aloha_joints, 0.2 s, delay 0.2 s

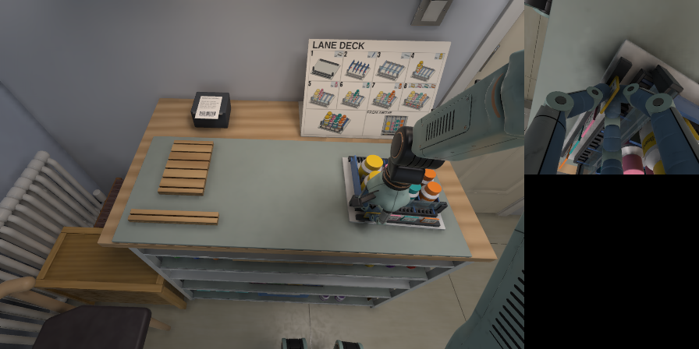R joints 8 18 124 0 31 -5, 372 -59 909, -1 -2 -100, 100 -5 -1, 0, tips 0 -10 147, 6 4 146, -5 4 146. Torso joints 272. Base. Head 3 54. Camera 46 214 1512, 59 3 -81, 5 -100 0
[0.138, 0.310, 2.158, -0.001, 0.543, -0.085, 0.00, 0.000, -0.010, 0.147, 0.006, 0.004, 0.146, -0.005, 0.004, 0.146, 0.272, 0.000, 0.000, 0.000, 0.051, 0.944]

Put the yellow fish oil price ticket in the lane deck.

[0.138, 0.315, 2.159, -0.001, 0.536, -0.085, 0.00, 0.000, -0.009, 0.146, 0.005, 0.003, 0.146, -0.004, 0.003, 0.146, 0.272, 0.000, 0.000, 0.000, 0.050, 0.944]
